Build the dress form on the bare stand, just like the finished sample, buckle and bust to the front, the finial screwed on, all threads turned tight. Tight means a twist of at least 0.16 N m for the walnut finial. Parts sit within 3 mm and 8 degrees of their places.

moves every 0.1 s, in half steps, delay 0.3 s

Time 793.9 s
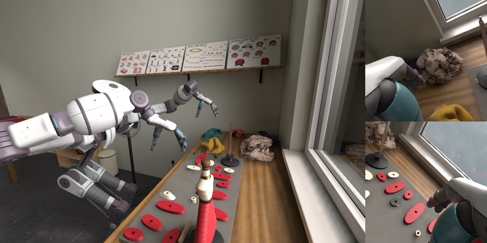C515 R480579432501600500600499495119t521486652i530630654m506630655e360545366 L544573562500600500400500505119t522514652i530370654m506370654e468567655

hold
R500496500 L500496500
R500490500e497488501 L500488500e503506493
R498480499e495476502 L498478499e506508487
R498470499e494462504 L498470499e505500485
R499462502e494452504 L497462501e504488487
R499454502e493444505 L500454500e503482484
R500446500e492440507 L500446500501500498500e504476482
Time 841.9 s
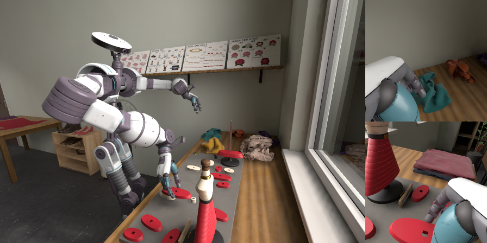C515 R489622414536592485461500408029t521523653i522590655m509556579e412516380 L531567586536592485462500408043t522486653i522399655m509446593e480518679

R578436564
R578438564
R578440564
R581438563e575474547
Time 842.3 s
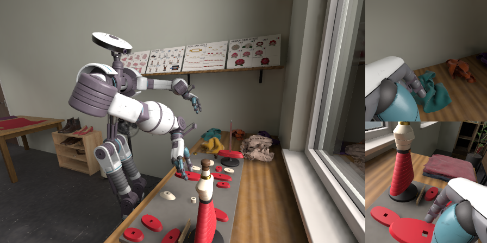C515 R504609427536592485460500408029t521523653i522590655m509556579e427513385 L531567586536592485462500408043t522486653i522399655m509446593e481518679

R579440562e574472549
R581438563e575456556
R579442562500498500500e575448560
R582434561e572430568
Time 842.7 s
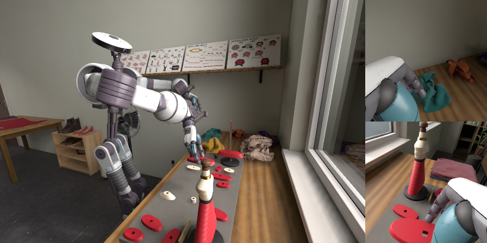C515 R520597440536592485460500408029t521523653i522590655m509556579e443509394 L531567586536592485462500408043t522486653i522399655m509446593e480518679

R576438563e568434570
R578438564e563442572
R575438565e560438578
R575438567e557444580
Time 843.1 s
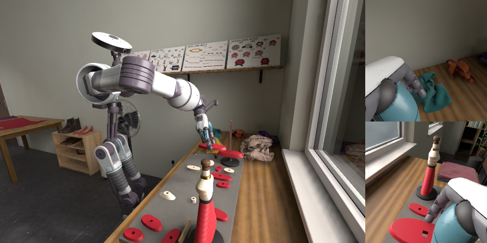C515 R536584453536592485461500408029t521523653i522590655m509556579e458499406 L531567586536592485462500408043t522486653i522399655m509446593e480518679

R572440572e552454582
R570444576e550450590
R568446581e547454596
R562452587e546472593
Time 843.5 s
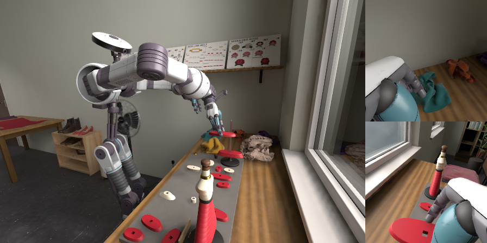C515 R552572466536592485461500408029t521523653i522590655m509556579e471486421 L531567586536592485462500408043t522486653i522399655m509446593e480518679

R556462596
R551472597e541486599
R540484592e534476600
R530490581e526484585
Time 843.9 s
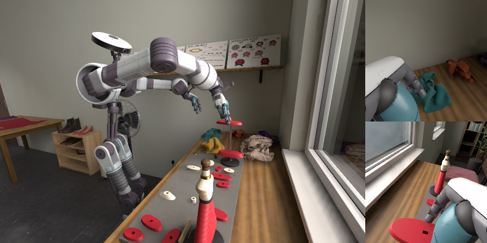C515 R565561483536592485461500408029t521523653i522590655m509556579e480478440 L531567586536592485462500408043t522486653i522399655m509446593e480518679

R518502560e519502558
R511504538
R506502516
hold
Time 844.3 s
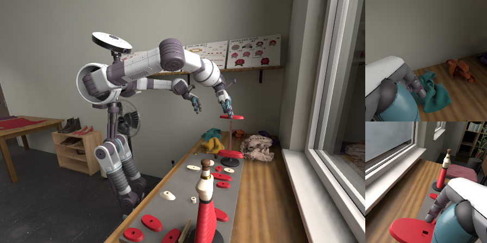C515 R573559501535592485461500408029t521523653i522590655m509556579e488476459 L531567586536592485462500408043t522486653i522399655m509446593e480518679

hold
hold
R499504502500502500500
R499510502500504500500
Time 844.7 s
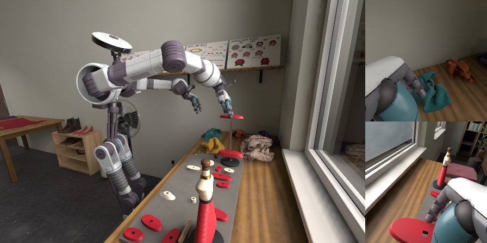C515 R574559505536592485461500408029t521523653i522590655m509556579e490477464 L531567586536592485462500408043t522486653i522399655m509446593e480518679

R500516500500504500500t502519497
R501518498
R500520500
R500520500
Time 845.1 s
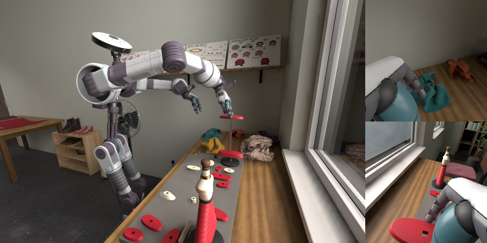C515 R574560505536592484459500409029t521523653i522590655m509556579e490477465 L531567586536592485462500408043t522486653i522399655m509446593e480518679

R500522500
R500526500
R500530500
R500536500
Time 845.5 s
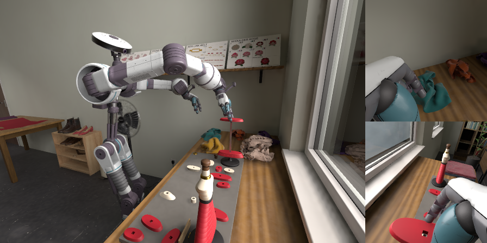C515 R574564505535592484459500409029t522524653i522590655m509556579e490480465 L531567586536592485462500408043t522486653i522399655m509446593e480518679

R498546499
R498560499
R500570500
R500580500
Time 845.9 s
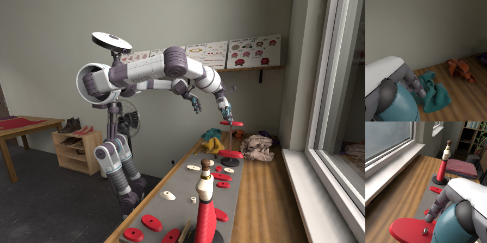C515 R574571505536592484459500409029t522524653i522590655m509556579e491483466 L531567586536592485462500408043t522486653i522399655m509446593e480518679

R499584502
R499588502
R498586499
R498586499
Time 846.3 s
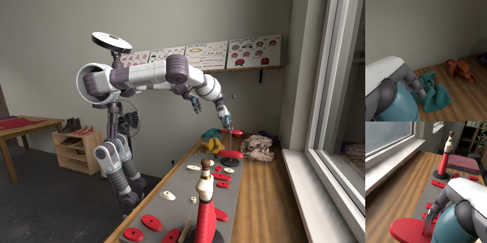C515 R574586505535592484459500409029t522524653i522590655m509556579e493491467 L531567586536592485462500408043t522486653i522399655m509446593e480518679

R500580500
R499574502
R498562499e500550509
R498552499e497552501
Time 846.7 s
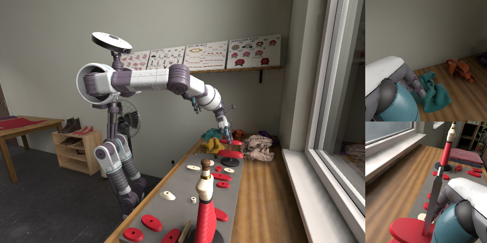C515 R574601505535592484459500409029t522524653i522590655m509556579e494503470 L531567586536592485462500408043t522486653i522399655m509446593e480518679

R500538500e498542499
R497528501
R500512500
hold
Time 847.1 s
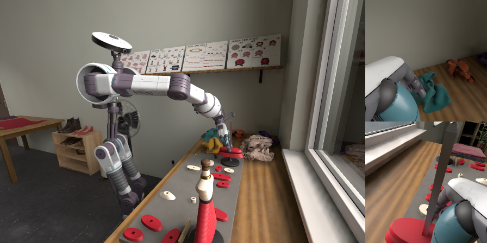C515 R574616505535592484459500409029t522524653i522590655m509556579e494513472 L531567586536592485462500408043t522486653i522399655m509446593e480518679

hold
hold
R500504500t501514498i502487498
Rt500505499i500496499
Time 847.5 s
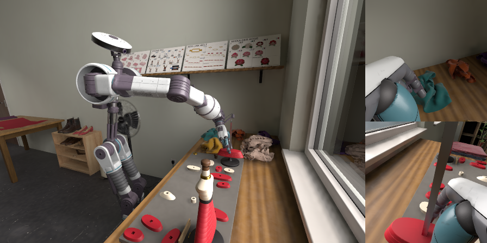C515 R574618505536592484459500409029t522524653i522590655m509556579e494516472 L531567586536592485462500408043t522486653i522399655m509446593e480518679

R500502500t500499500i500501500
R500500500
R494492504t500499500
R487482505t500499500i500501500
R480474506t500497500i500502500
R475472501t499494500i499507500m500499504
R463472489t499494500i499508500m500498508
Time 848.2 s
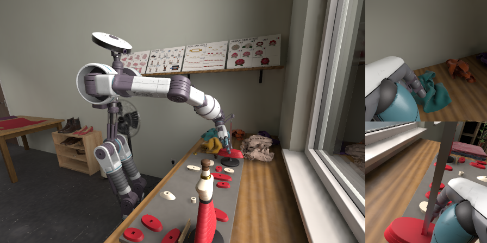C515 R574618505536592484459500409032t523522653i522592655m509556579e494516472 L531567586536592485462500408043t522486653i522399655m509446593e480518679

R451476472i500506500m500498509
R437484450m500500508
R429492435m500501506
R430510420
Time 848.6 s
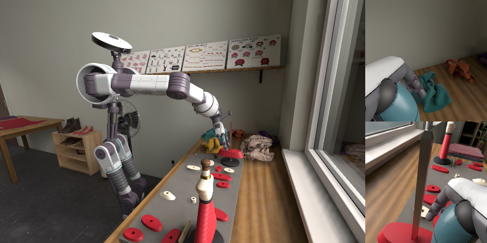C515 R568612505536592484459500409039t522517653i521598655m509555583e494511467 L531567586536592485462500408043t522486653i522399655m509446593e480518679

R440524412m500500502
R454540407
R467550407m500500501
R481560409
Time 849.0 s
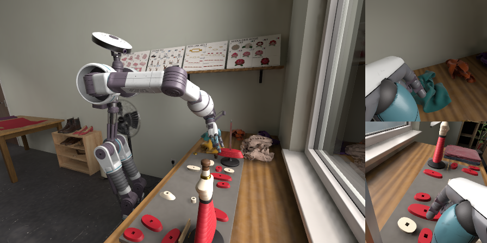C515 R555610493536592484459501409042t522515653i522601655m509555591e489506451 L531567586536592485462500408043t522486653i522399655m509446593e480518679

R491564416
R499564428
R503558446
R506542465
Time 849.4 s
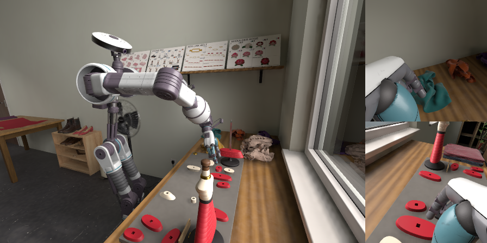C515 R548620474536592484459500409043t522515653i522601655m509554593e482509437 L531567586536592485462500408043t522486653i522399655m509446593e480518679

R503530479e494524495
R502514490e495516496
Re497508496
hold
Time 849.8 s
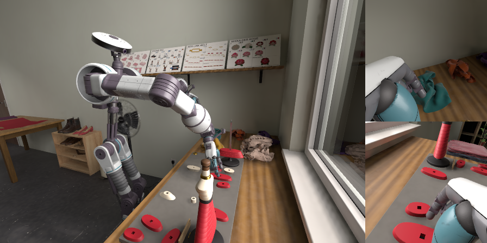C515 R548632463535592484459500409043t522515653i522601655m509555593e480515433 L531567586536592485462500408043t522486653i522399655m509446593e480518679

hold
R502510501t500502500i500499500
R501522503t500505500i500495500
R501526503
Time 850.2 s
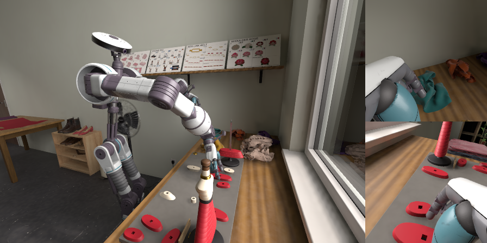C515 R548634461536592484459500409043t522515653i522601655m509555593e479517432 L531567586536592485462500408043t522486653i522399655m509446593e480518679

R502518501t500504500i500495500
Rt500504500i500495500
Ri500495500
Rt499504500i500494500
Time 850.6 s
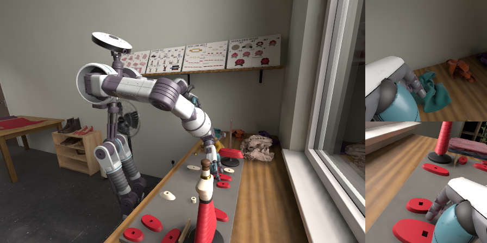C515 R549637462535592484459500409037t522518653i522597655m509555593e479520433 L531567586536592485462500408043t522486653i522399655m509446593e480518679

Ri501494500
R501504498t499505500i501493500
Rt499506500i500499500
Rt499501500
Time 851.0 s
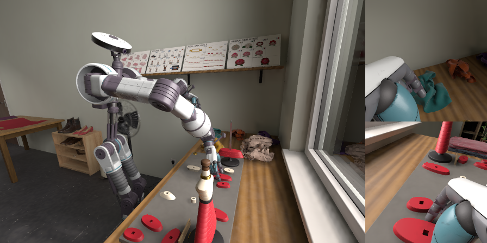C515 R549637462536592484459501409034t522520654i522593655m509555593e479520433 L531567586536592485462500408043t522486653i522399655m509446593e480518679

R499504497t500507499i501492499m500500499
Rt500514498i502484497m500499496
Rt501520496i503480495
Ri502483496m500500496
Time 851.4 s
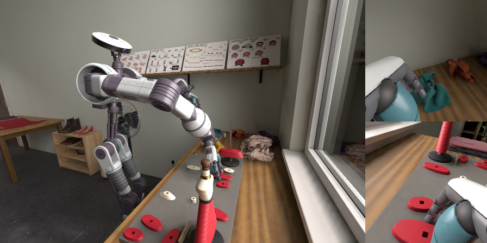C515 R549637462536592485459501409031t522521654i522590655m509555593e479520433 L531567586536592485462500408043t522486653i522399655m509446593e480518679

Rt501521496i502483496m500500496
R499502497m500500496
R499492497m500500496
R498478499
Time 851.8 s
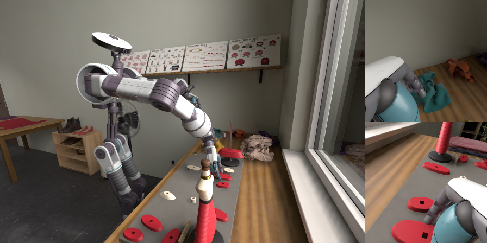C515 R549637462536592485459501409028t522521653i523585655m509554589e479520433 L531567586536592485462500408043t522486653i522399655m509446593e480518679

R502458505m500500496
R506444512
R511428523m500501497
R514414531
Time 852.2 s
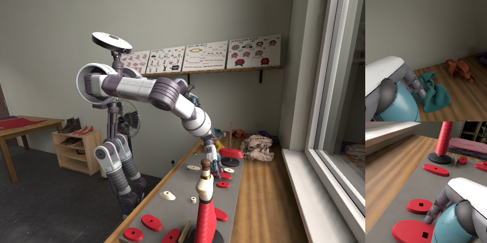C515 R549634462536592484459500409028t522522653i522586655m509554583e479519432 L532567586536592485462500408043t522486653i522399655m509446593e480518679

R518400537500498500500
R514396540m500501499
R515396543
R516396545e509440522
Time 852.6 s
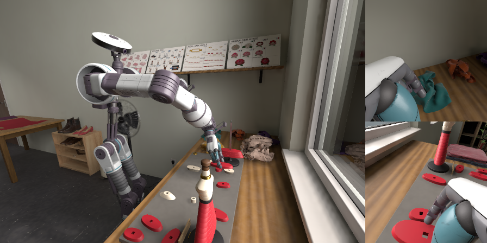C515 R551619467536592484459500409028t522522653i522586655m509555580e479511432 L531567586536592485462500408043t522486653i522399655m509446593e480518679

R515396547
R516396550499498502500
R516402550
R520402552
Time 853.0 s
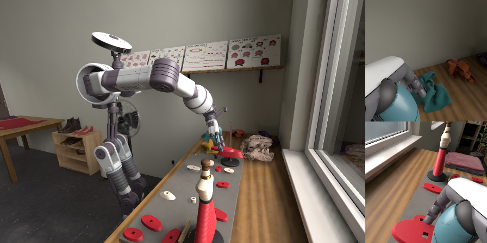C515 R554597475536592485460501408029t522522653i522586655m509556579e481499434 L531567586536592485462500408043t522486653i522399655m509446593e480518679

R522402555e511444541
R528406558e514424560
R538414560e514432569
R549424561e516456569
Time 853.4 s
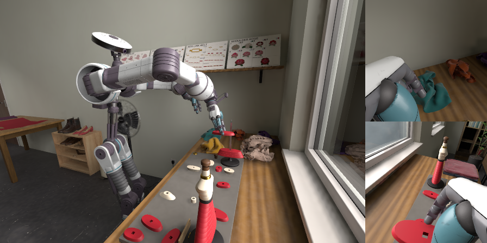C515 R557576486536592485461500408029t522522653i522586655m509556579e482488439 L531567586536592485462500408043t522486653i522399655m509446593e480518679

R556450554
R557478543
R548498530
R533502520
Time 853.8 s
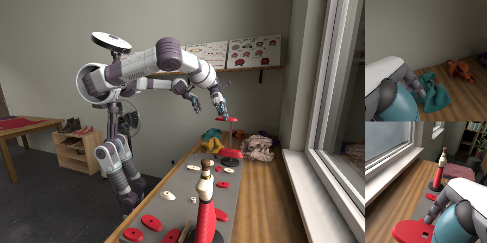C515 R566559498536592485461500408029t522522653i522586655m509556579e485476452 L531567586536592485462500408043t522486653i522399655m509446593e480518679

R515504511
R503502504
hold
hold
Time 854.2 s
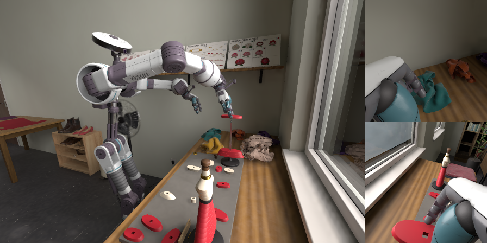C515 R574559503535592485460500408029t522522653i522586655m509556579e489478463 L532567586536592485462500408043t522486653i522399655m509446593e480518679

hold
hold
hold
R502500501
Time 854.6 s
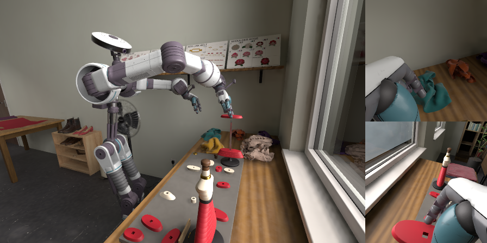C515 R574559504536592485461500408029t522522653i522586655m509556579e489478463 L531567586536592485462500408043t522486653i522399655m509446593e480518679

hold
hold
hold
R497506501500502500500
R497512501500506500500
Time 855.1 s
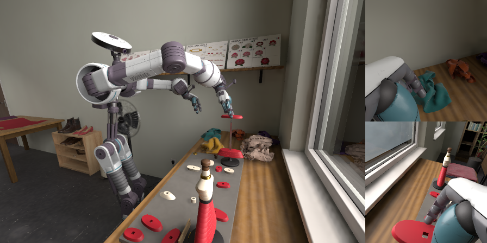C515 R574559504536592485461500408029t522522653i522586655m509556579e489478463 L531567586536592485462500408043t522486653i522399655m509446593e480518679

R499516502
R500516500
R501516498
R501520498
R500524500
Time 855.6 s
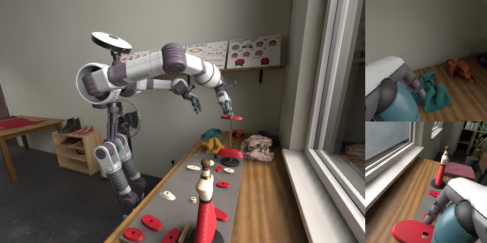C515 R574561504535592484458500409029t522522653i522586655m509556579e490480464 L531567586536592485462500408043t522486653i522399655m509446593e480518679

R500528500
R500534500
R500540500
R500552500
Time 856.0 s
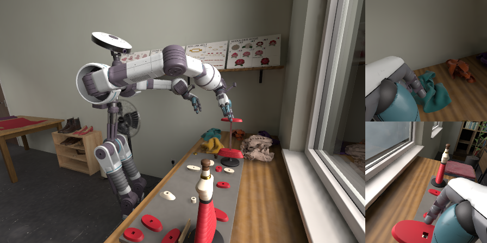C515 R574565504535592484458500409029t522522653i522586655m509556579e491482464 L531567586536592485462500408043t522486653i522399655m509446593e480518679

R498566499
R498582499t503520497
R499590502
R499594502
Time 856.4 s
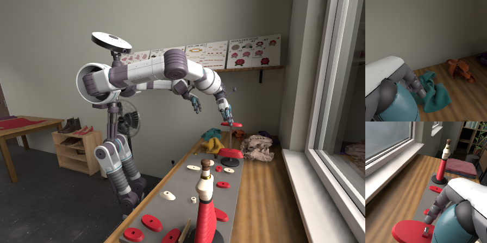C515 R574572504535592484458500409029t522522653i522586655m509556579e492487465 L531567586536592485462500408043t522486653i522399655m509446593e480518679

R500594500
R498590499
R500584500
R499572502
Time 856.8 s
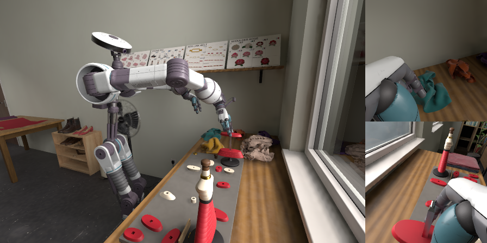C515 R574591504535592484458500409029t523522653i522586655m509556579e493497467 L531567586536592485462500408043t522486653i522399655m509446593e480518679

R499560502
R500542500
R498530499
R498516499
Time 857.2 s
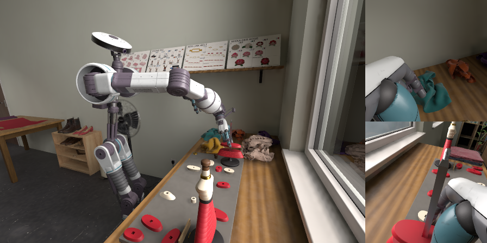C515 R574609504535592484458500409029t523522653i522586655m509556579e494509471 L531567586536592485462500408043t522486653i522399655m509446593e480518679

Rt500520497
hold
hold
R500504500t500515498i502486497
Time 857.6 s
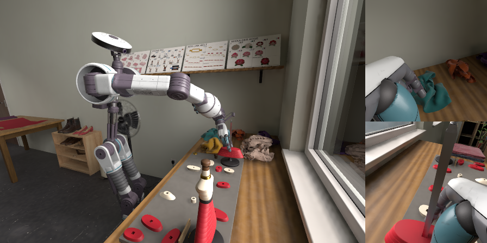C515 R574615504535592484458500409029t523522653i522586655m509556579e494513472 L531567586536592485462500408043t522486653i522399655m509446593e480518679

Rt500505499i501495499
R500502500t500499500i500501500
R500500500
R496490503i500501500
R489478504t500499500
R481470502t500497500i499502500e500468487
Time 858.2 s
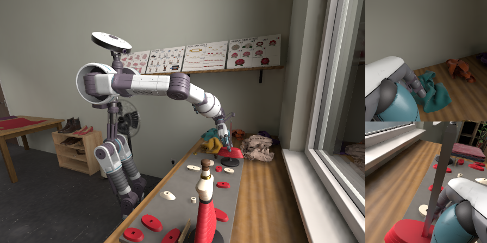C515 R574615504535592484458500409031t524520653i522588655m509556579e494513472 L531567586536592485462500408043t522486653i522399655m509446593e480518679

R471470495t499494500i499508500m500499504
R455478478500502500500t499494500i499511500m500500507
R439486460t499497500m500500507
R428498437499504502500t499500500m500500507
